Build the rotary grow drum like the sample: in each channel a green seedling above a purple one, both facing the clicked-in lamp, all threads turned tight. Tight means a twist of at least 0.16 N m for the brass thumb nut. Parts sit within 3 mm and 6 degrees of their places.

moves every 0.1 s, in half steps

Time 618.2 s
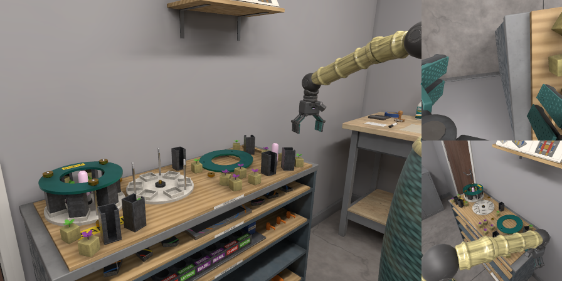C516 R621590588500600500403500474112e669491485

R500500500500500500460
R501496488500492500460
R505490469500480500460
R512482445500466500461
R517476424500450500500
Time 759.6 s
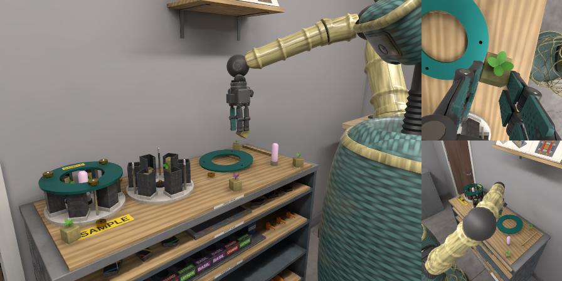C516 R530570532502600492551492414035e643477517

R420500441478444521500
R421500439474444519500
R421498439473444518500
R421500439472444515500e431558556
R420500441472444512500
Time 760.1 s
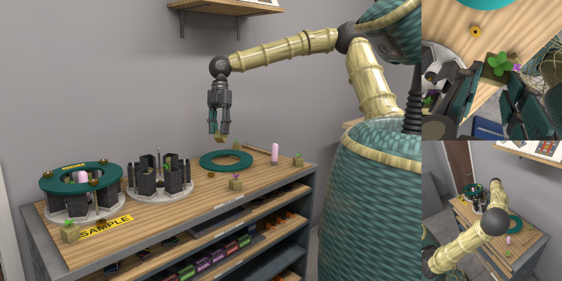C516 R509569515497595470588488455035e629489531

R420500441470444508500
R421500439469444505500
R424502441472444502500
R427502444473446500500
R432504447473448496500
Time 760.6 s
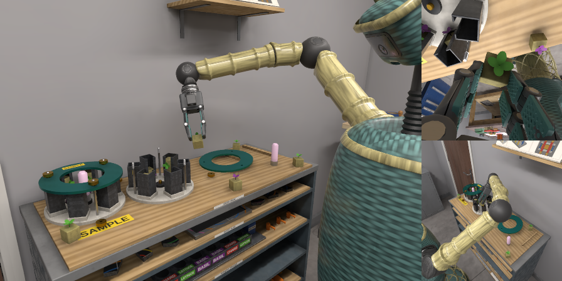C516 R489568499516585449599487509035e598501536

R435508449475452494500
R440510453477456494500
R446514459480460493500
R452518464484464491500
R459524468486468492500
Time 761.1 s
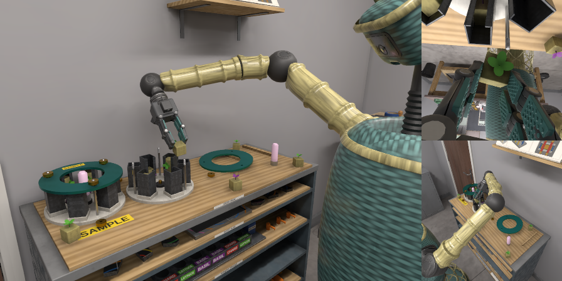C516 R473571487543573446586486550035e568513529

R467530474490476493500
R478534482493482495500
R490534490
R497528498498498499500
R500516500
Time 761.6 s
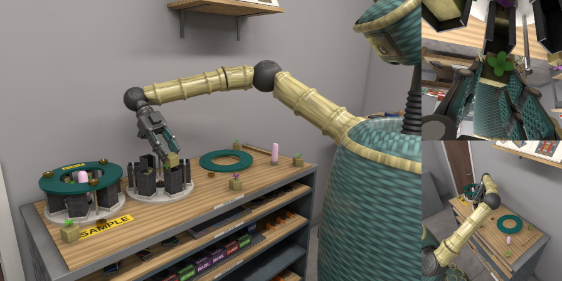C516 R468579483553568449577487562035e556521526

hold
hold
hold
R502504501
R503510502
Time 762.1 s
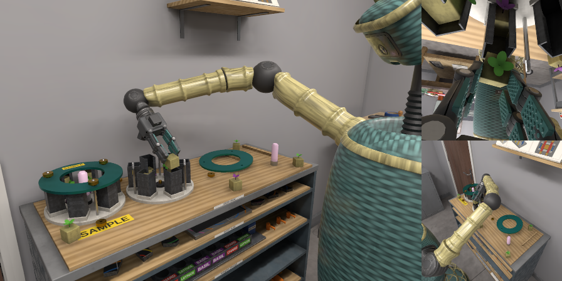C516 R468580483553568449577487562035e556522526

R502512501
R501512498
R499508492
R499506487
R500508493492500501500
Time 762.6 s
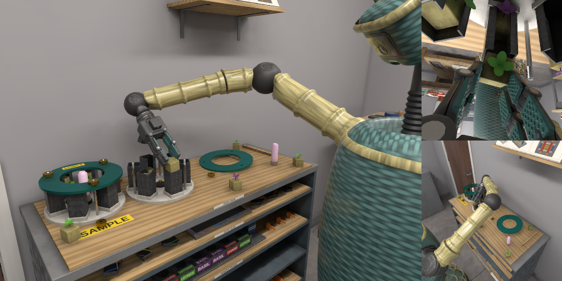C516 R468583482553568449577487562035e555522526

R501512506480500503500
R501516516476500503500
R502514514477500501500
R501508506487500501500
hold
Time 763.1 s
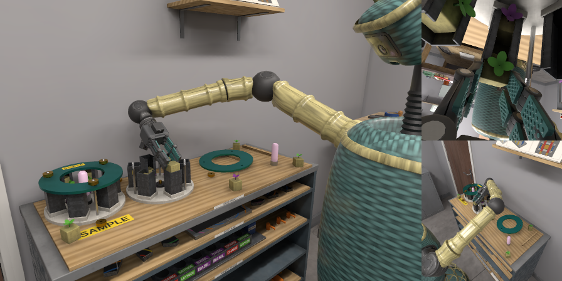C516 R469586484552559438577499564035e557531532

R500500500500500500500
hold
R500500500
hold
R500498497500500500512
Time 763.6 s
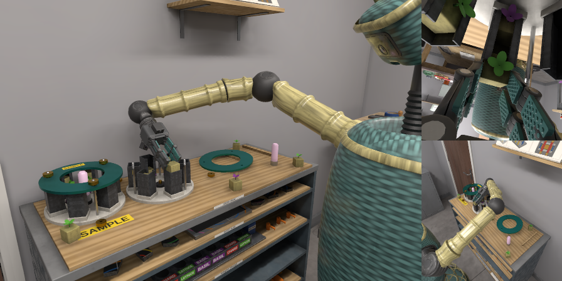C516 R469587484552559438577499564035e557531532

hold
hold
hold
hold
hold
R507482493
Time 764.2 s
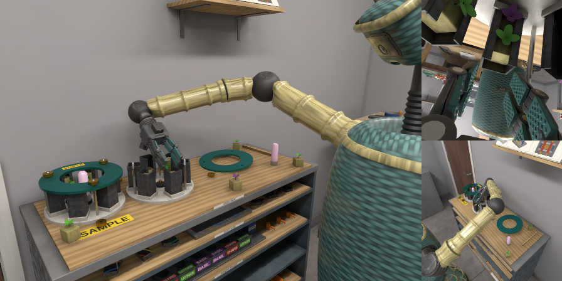C516 R469586484552559438577499564047e557531532

R519460487
R546442484505504503500
R573440490507508507500e588448531
R594472520510512510500e614460547
R599512548515514510507e627474553
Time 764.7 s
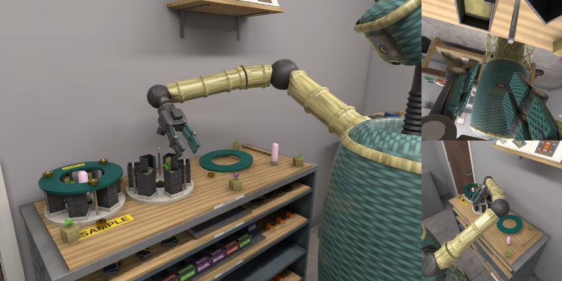C516 R486576485544566439581499558047e574520538

R598536562516516512500
R598542562516516512500
R598542562516516512500
R594542561517516510500
R587546554516514509500
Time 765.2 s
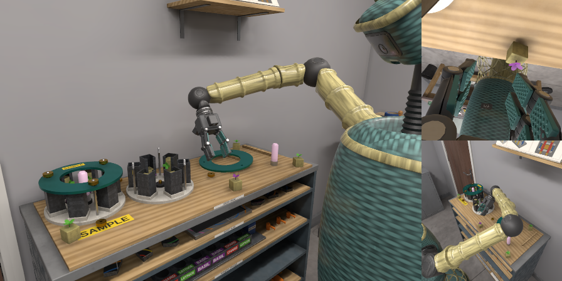C516 R512588502527578444589501545054e610519550

R574548540513510506500
R547544521509506504500
R519536504
R505520496503500500500
R501506496501500498500
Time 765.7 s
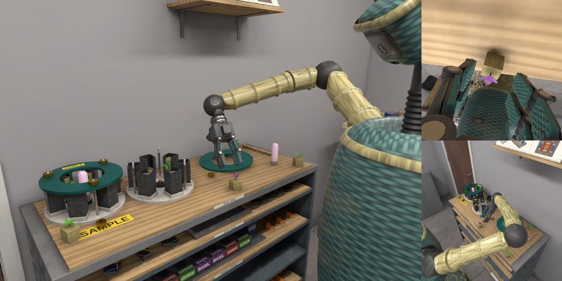C516 R521597506523582447591501541054e624522553

hold
hold
R502520494
R504540488
R506554485e493524510
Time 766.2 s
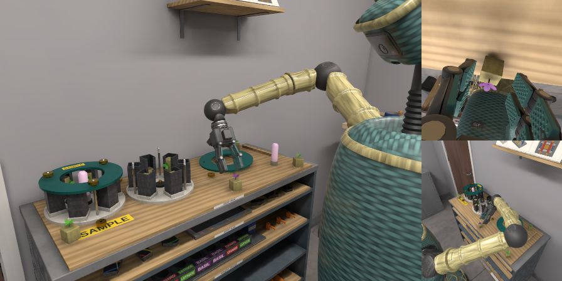C516 R522603504523582448591500541054e623523554

R506556482
R506548485
R504530491
R502514494
hold
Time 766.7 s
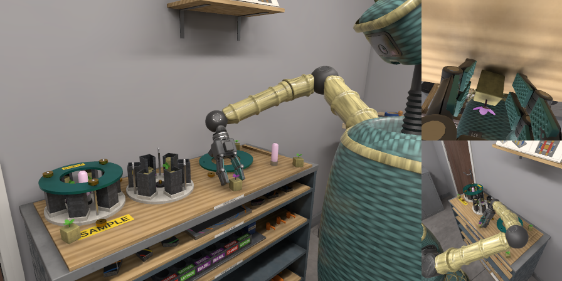C516 R523612502523582448591500541054e622527555

hold
R500500500500500500478
hold
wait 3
R500498497500500500496
hold
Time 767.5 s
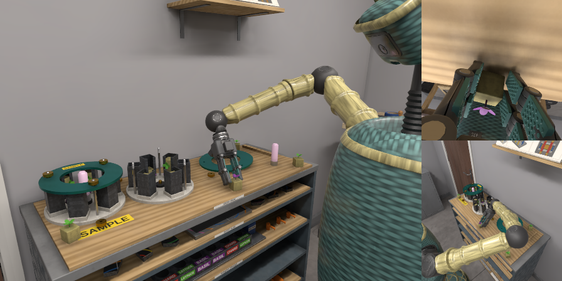C516 R523612501523582447591501541035e622527555

hold
R500500500
R496490499504504501500
R491472499509510501500
R480456493519522504500
R465448490534538504500
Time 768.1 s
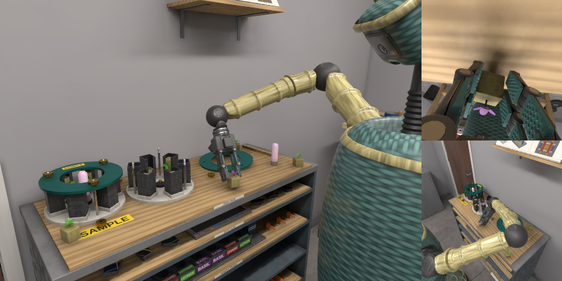C516 R521607501518586452594499533035e623522553

R456444489544548504500
R454446489549552500500e478390431
R453448491549554493500e455384414
R453452491548554487500
R454454489546554484500e419396393
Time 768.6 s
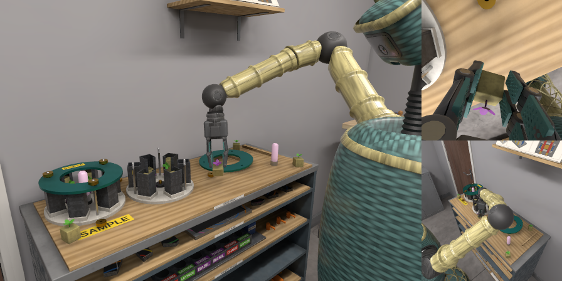C516 R508592499506599488598492483035e614492532

R456454489544554480500e407414392
R459458493542554476500e397426386
R457460492537554472500
R457462492534552470500
R459464493530550468500
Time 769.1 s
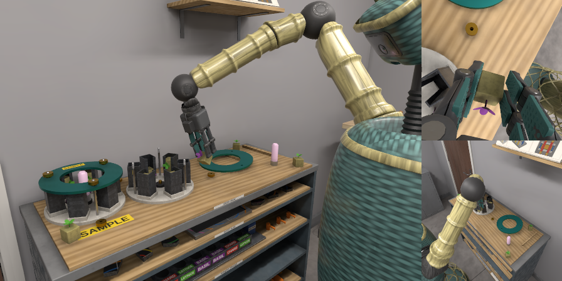C516 R497581496531594516574487434035e587474502

R461470497525548469500
R461474499520546468500
R460480501515542469500e404536456
R460488504512538469500e410546471
R463496511510534473500e418550481
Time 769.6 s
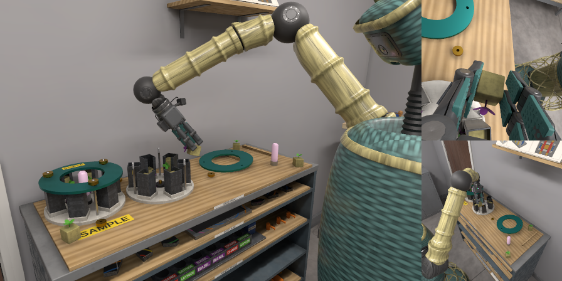C516 R486574496562577512536486408035e560480485

R464504516506528477500
R467512518504520483500
R474520523503512490500
R478524524501506496500
R483522520
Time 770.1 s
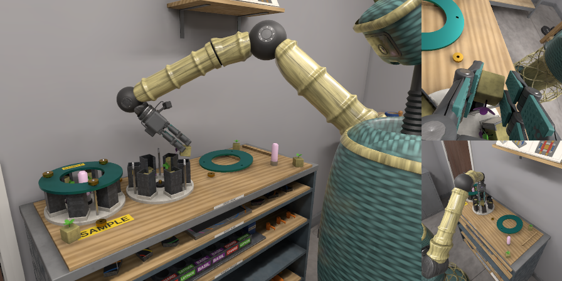C516 R477577501574568503517486402035e546492484

R490518515500500500500
hold
hold
hold
hold
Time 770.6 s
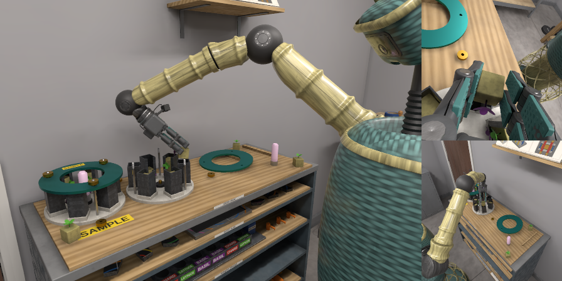C516 R476580503574568503517486402035e544494485

R499506502
R499510502
R498512499
R500512500
R505508506
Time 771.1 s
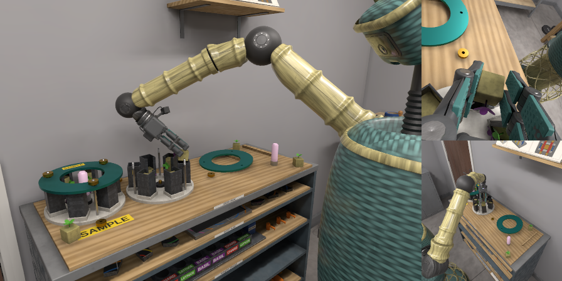C516 R476582503574568503517486403035e543495485

R507504510501500498500
R504506505507500493500
R496510495515500489500
R490514486519500487500
R490512486516500487500
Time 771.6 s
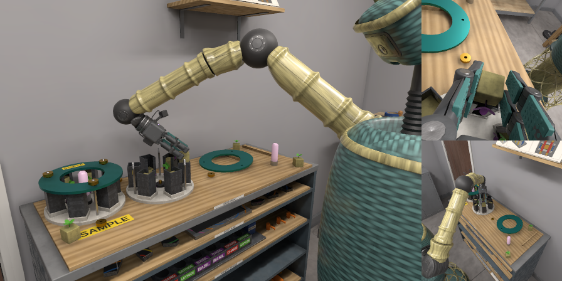C516 R476585503578562509516494402035e539498481

R497508493510500493500
hold
hold
R498498499500500500500
hold
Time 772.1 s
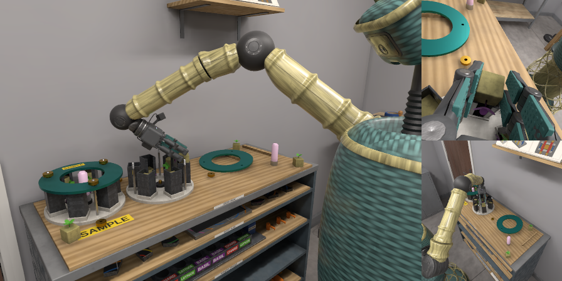C516 R475586502580559512516498401035e536499478

R500500500500500500512
hold
hold
hold
hold
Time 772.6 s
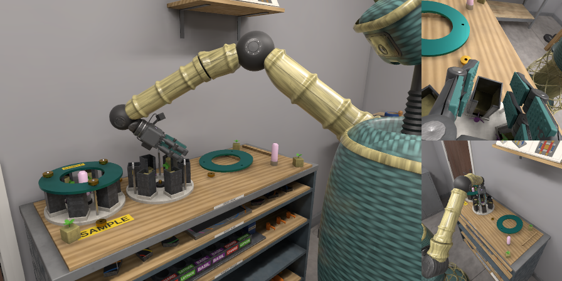C516 R475586502580559512516498401047e536499478

hold
R514490498500504500500
R533480501499510502500
R564476516500522507500e557456533
R588480531500532510500e579446548
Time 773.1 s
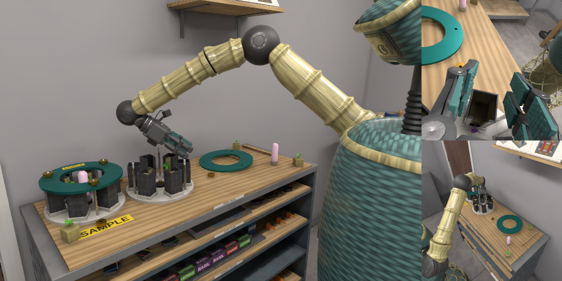C516 R483583503580560505508498400047e543493481

R600486542500536510500e589446551
R602490546500538510500
R602492546502540511500
R603492548502540511500
R603494551503538510500
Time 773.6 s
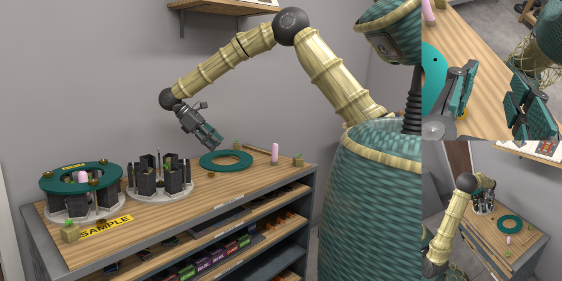C516 R510580516570568479473498404047e569480494

R601494552505538511500
R599494551506538509500e605470535
R601494552506538509500
R601498552506538509500
R599498551507538507507
